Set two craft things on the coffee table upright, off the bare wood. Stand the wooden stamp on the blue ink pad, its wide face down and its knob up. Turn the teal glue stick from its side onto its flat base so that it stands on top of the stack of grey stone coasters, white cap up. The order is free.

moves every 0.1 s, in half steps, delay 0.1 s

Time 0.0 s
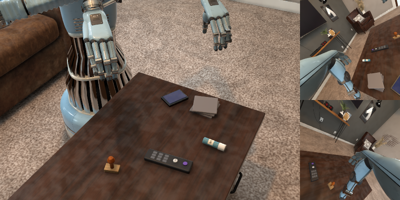C539 R459637464500600500525500403108t516523626i525655627m507655627r489656622l472656603e376600481 L549657533499600500475500597108t516477626i525345627m506345627r489344622l472344603e531625643

hold
Re496482501
Re492454506
Re495434511
Re495430514 L499498501
R499498501e497432517
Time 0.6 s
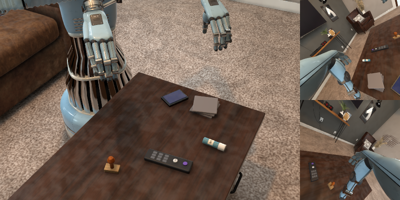C539 R459637464500600500525500403108t516523626i525655627m507655627r489656622l472656603e375592483 L549657533499600500475500597108t516477626i525345627m506345627r489344622l472344603e531625642

Re500432520
R499500499500498500500t500505500i500494500m500494500r500494500l500497503e500442517
R497518489500490500500t500509502i500488500m500488500r500488500l500491503e487480510
R495538479500482500500t500511501i500488500m500488500r500488500e470514499
R494556466500472500500t500511500i500488500m500488500r500488500l500488500
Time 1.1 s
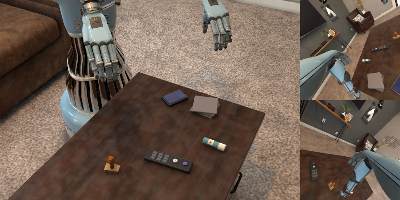C539 R459640462500600500530500405101t516529627i525646627m506647627r489647622l472649607e374577487 L549657533499600500475500597108t516477626i525345627m506345627r489344622l472344603e531625643

R494566460499466499500t500511500i500495500m500495500r500495500l500496499
R494574458500464497500i500495500m500495500r500495500l500496499
R494576458501462499500t500498500i500499500m500500501l500498500
R494574458499462499500t500502499i500495501m500497500l500498500
R492574456499462499500t500498499i500499500
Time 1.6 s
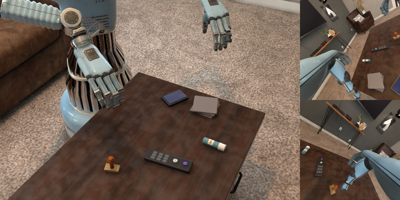C539 R457659451499600501560501420083t516538628i525638627m506638628r489638622l472640606e363589486 L549657533499600500475500597108t516477626i525345627m506345627r489344622l472344603e531625643

R492576456499462499500e491534497
R494576458499464499500e506524494 L500500500
R494574460500466497500e522512491
R494568463500468497500t500504500
R497550469499474499500
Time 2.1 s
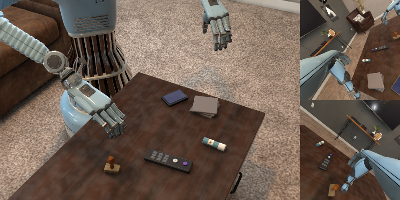C539 R455680440500600501584501446083t516537627i525637627m506636627r489638622l472640606e363596485 L549657533500600500475500597108t516477626i525345627m506345627r489344622l472344603e531625643

R498532476497482500500t500500499i500499500
R498514487t500504501i500495501m500498500
R499504496t500501500i500499500m500501500
Ri500501500m500501500
hold
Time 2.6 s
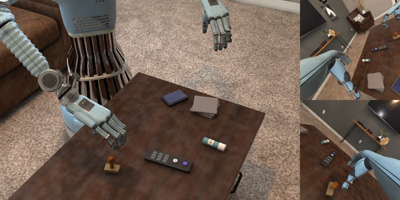C539 R455686436500600500590500456076t516542628i525634628m506636627r489638622l472640606e375592483 L549657533499600500475500597108t516477626i525345627m506345627r489344622l472344603e531625643

R500500500500500500500 L500500500
R500514500e499514496 L500512500e499516496
R500532500e489536489 L500530500e496538493
R499550501503500500500e481554485 L499544499503500500500e491554492
R499554501e477562483 L499548499e490556493
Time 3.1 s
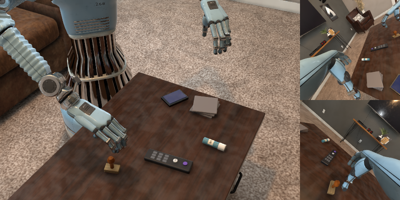C539 R455692436500600501589500455078t516542627i525636628m506637627r489638622l472640606e374596482 L549662533499600501475499597108t516477626i525345627m506345627r489344622l472344603e530629642

R500544500500500500500e480556486 L500544500e489546497
R500534500e481546488 L500536500e490538499
R500532500e479548488 L499534501e489540497
R500526500499500499500e474546489 L499530501499500501500e487540499
R500508500e479530493 L500514503497500500500e490528499
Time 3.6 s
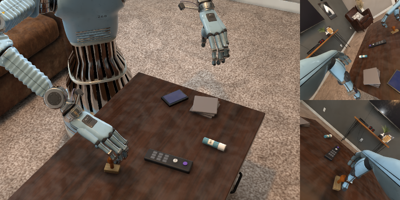C539 R455704436500600501589501455078t516542627i525636628m506637627r489638622l472640606e368612478 L549673533499600501475498597108t516477626i525345627m506345627r489344622l472344603e527642641

R500496500e489510497 L500500503
Re500498500
hold
hold
R499502501500498500500
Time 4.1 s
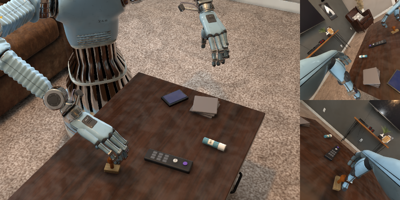C539 R455703436500600500589500455078t516542627i525636628m506637627r489638622l472640606e365615477 L549674533499600500475500597108t516477626i525345627m506345627r489344622l472344603e526646641

R501502501500492500500
R501504501500484500500
R501506499499476501500
R499508496499472501500r500497500l500497500
R499532499500476500500t500503500i500499500m500499500e541514492
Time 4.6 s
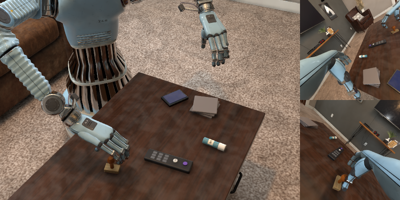C539 R455705435500600499595500469078t516542627i525636628m506637627r489638622l472640606e376607476 L549674533499600500475499597108t516477626i525345627m506345627r489344622l472344603e526646641

R497560500500482500500t500505500i500496500m500495500r500496500l500496500e513558487
R497572500501490501500i500495500r500497500l500497500e505566489
R500566500t500501500i500499500m500499500r500495500l500496500e504560493
R501552501t500505500i500497500m500498500l500497500e503548497
R500534500t500502500i500499500m500499500e501530499
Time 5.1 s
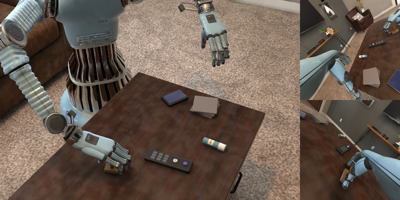C539 R455721435500600501598501481069t516547628i525633628m506633627r489631622l472634606e383619473 L549674533499600500475499597108t516477626i525345627m506345627r489344622l472344603e526646641

R500516500497500500500t500505500i500496500m500497500
Rt499500500m500497500
Rt500503500m500499500
Rt500505500i500495500m500495500r500495500l500495500
Rm500495500
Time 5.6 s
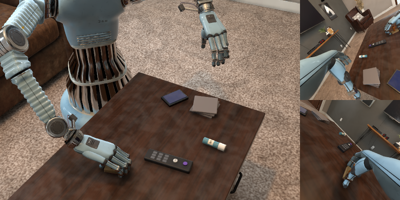C539 R455724435500600499598500481061t516551628i525629628m506630627r489630622l472632606e383623473 L549674533499600500475499597108t516477626i525345627m506345627r489344622l472344603e526646641

R499498501t500505500i500495500m500495500r500495500l500495500
Rt500504500i500495500m500495500r500495500l500495500
Rt500499500i500500499m500495500r500495500l500495500
Rt500499500m501500500r500495500l500496500
Rt500504500i500498500m500500499
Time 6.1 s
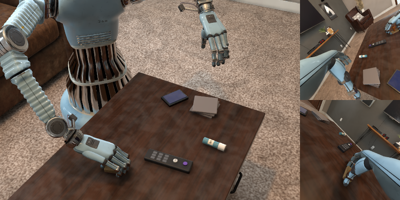C539 R455724435500600499598500481052t516555628i525624627m506623627r489621622l472624606e382623473 L549674533499600500475499597108t516477626i525345627m506345627r489344622l472344603e526646641

R500500500t500509500i500494501m500499500r500499500
R500498500t500512500i499492501m500497500
R501484504i499493500m500496500
R503468506t501509499i499492499m500495499r500499500l500499500
R504458507
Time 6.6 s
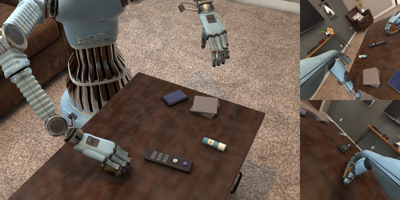C539 R455722436500600499598500481049t516559628i525624628m507624627r489619622l472622606e382621473 L549674533499600500475499597108t516477626i525345627m506345627r489344622l472344603e526646641

R504456507
R504464507
R503474506
R500488503
hold
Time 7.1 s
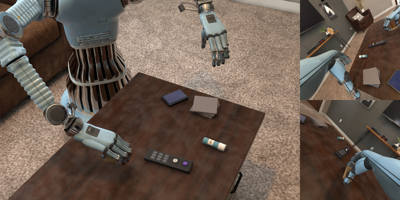C539 R456712437500600499598500481049t516558627i525623627m507624627r489619622l472622606e381613474 L549674533499600500475499597108t516477626i525345627m506345627r489344622l472344603e526646641

hold
hold
R513498524500494500500
R529498548500490500500
R541498564500486500500
R548500577501482499500
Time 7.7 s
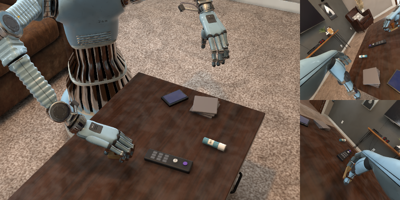C539 R460712442500600499599500485049t516558627i525623627m507624627r489619622l472622606e381612474 L549674533499600500475499597108t516477626i525345627m506345627r489344622l472344603e526646641

R552498584501480499500
R552498587500480500500
R554498588500480500500
R554498585501480499500
R554498585501480499500
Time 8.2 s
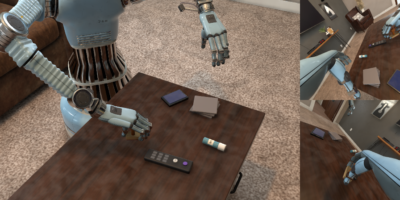C539 R474712465499600499600501503049t516558627i525623627m507624627r489619622l472622606e386614474 L549674533499600500475499597108t516477626i525345627m506345627r489344622l472344603e526646641

R554498585500480500500
R552498587500480500500
R554498585501480499500
R554498585501480499500
R554498585500480500500
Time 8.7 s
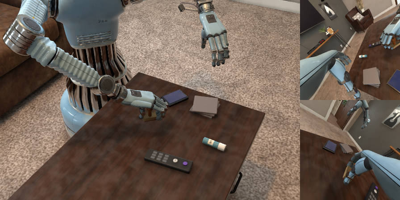C539 R489712489500600500598500522049t516558627i525623627m507624627r489619622l472622606e399616474 L549674533499600500475499597108t516477626i525345627m506345627r489344622l472344603e526646641

R552498587499480499500
R552498587500480497500
R552498584501480499500
R554498583500480500500
R549502578500482500500
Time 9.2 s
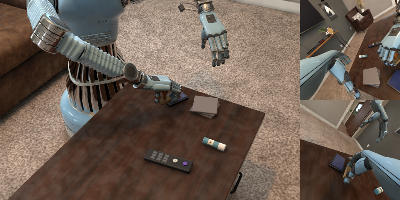C539 R504712513500600500591500541049t516558627i525623627m507624627r489619622l472622606e418617480 L549674533499600501475499597108t516477626i525345627m506345627r489344622l472344603e526646641

R544508570501482499500
R530524549501484499500
R516538529499488499500
R507534513
R500524503501498499500
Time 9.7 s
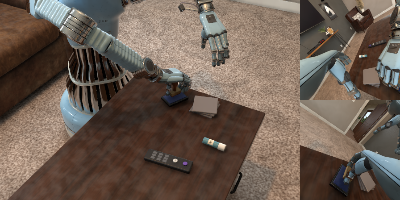C539 R515717530500600500583501555049t516558627i525623627m507624627r489619622l472622606e435619490 L549674533499600501475499597108t516477626i525345627m506345627r489344622l472344603e526646641

R499510499
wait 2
Rt501507500i500494500m499497500
Rt500502500i500498500m500499500
Rt500499500i500501500m500501500r500501500l500501500
R500498500t500497500i500503500m500503500r500504500l500504500
Rt500495500i500505500m500505500r500506500l500506500
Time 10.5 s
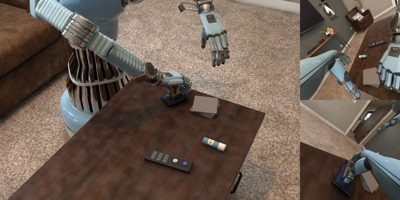C539 R515720530500600500583500556051t516557627i525624627m507625627r489619622l472622606e435622490 L549674533499600500475499597108t516477626i525345627m506345627r489344622l472344603e526646641

R500498500t500480499i500517500m500513500r500517500l500519500
R500496500t500474500i500524500m500525500r500527501l500527500
R500488500t500476500i500517500m500521500r500525500l501521500
R499468501t500487499i500510500m500512500l500512497
R497446500t500493499i500503500l501502499
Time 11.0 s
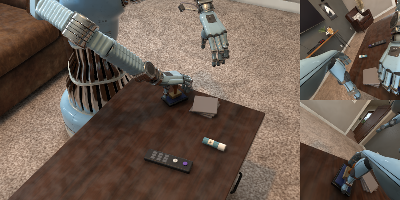C539 R515719530500600500583500556098t516533628i525648628m507648628r489646624l472651606e435621490 L549674533499600500475499597108t516477626i525345627m506345627r489344622l472344603e526646641

R496430499t500496499l500501499
R490422499
R463430492499500501500r500501500
R433444483t500499499
R415458479t500501499
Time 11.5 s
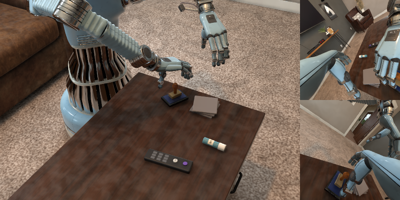C539 R511701529500600499583500556107t516526627i525650628m507651627r489651623l472653605e431604489 L549674533499600500475499597108t516477626i525345627m506345627r489344622l472344603e526646641

R406466476
R406470476
R415474479
R433480486
R455488489
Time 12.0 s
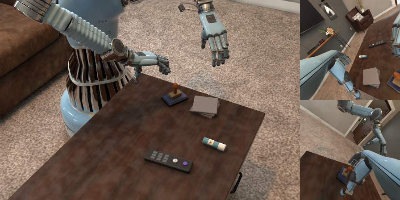C539 R487691523501600499583500555106t516528626i525650628m507651627r489652623l472653605e407594482 L549674533499600500475500597108t516477626i525345627m506345627r489344622l472344603e526646641

R477496495
R493500499
hold
hold
L500510477500506503500t500492501i500512500m500512500r500512500l500506503
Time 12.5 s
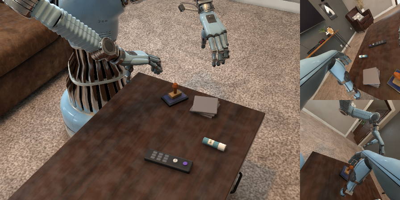C539 R481689521500600500583500556106t516528626i525650628m507651627r489652623l472653605e402590482 L549674533499600500475499597108t516477626i525345627m506345627r489344622l472344603e526646641

L501524453500512506500t500490502l500509503
R500500500 L500534436500516506500t500489500i500512500m500512500r500512500l500511502
L500538425500520506500t500489500i500512500m500512500r500512500l500512500
L500542419500522508500t500489500i500512500m500512500r500512500l500511499
L500542417499522510500i500512500m500512500r500512500l500511499
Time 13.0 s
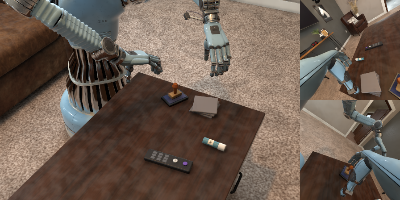C539 R481689522500600499583501556106t516528626i525650628m507651627r489652623l472653605e402590482 L549681520494600502487498599089t516465627i525360627m506360627r489359622l472358607e536647629

L500542417499522507500i500505500m500505500r500505500l500504499
L500542417499520507500t500495498i500504500m500504500r500504500l500504500
L500542417500520508500t500494500
L500542417499522510500t500496500
L503542417497522509500t500495500
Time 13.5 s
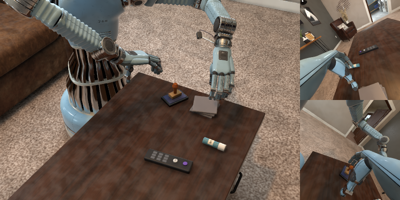C539 R481689521500600499583501556106t516528626i525650628m507651627r489652623l472653605e402590482 L549692499487599504507496600069t516457628i525371627m506371627r489370622l472368606e549647605

L503542417499520507500t500501500
L500544417499520507500t500498500i500502500m500502500
L499542415497520509500t500497500i500501500m500501500
L499540418499520507500t500497500i500501500
L499538424499518507500t500495500i500502500m500501500
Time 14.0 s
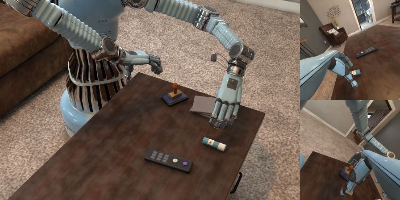C539 R481689522500600499583501556106t516528626i525650628m507651627r489652623l472653605e402590482 L549706474478597509530498595062t516452628i525373627m506373627r489371622l472369606e549659574

L498528442499514504500t500499500i500499500m500499500
L497518460499510501500
L497508480m500499500
hold
hold
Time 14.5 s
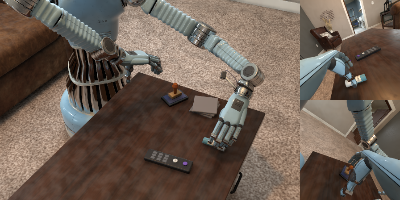C539 R481689521500600499583501556106t516528626i525650628m507651627r489652623l472653605e402590482 L548713460475596512542500591060t516449628i525373627m506372627r489371622l472369606e543663551

R499500499
hold
L500498500
R499498501
L500496500
hold
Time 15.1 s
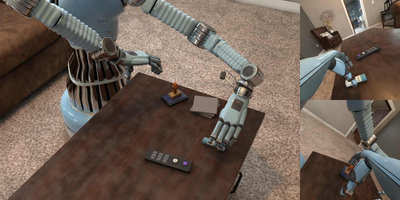C539 R481689521500600500583500556106t516528626i525650628m507651627r489652623l472653605e402590482 L548713460475596511541500591060t516449628i525372627m506372627r489371622l472369606e543663552

hold
hold
L500516500t500499500i500501500r500503500l500503500
L500532500t500496500i500503500m500502500r500506500l500505500
L499540501t500495500i500505500m500505500r500505500l500505500
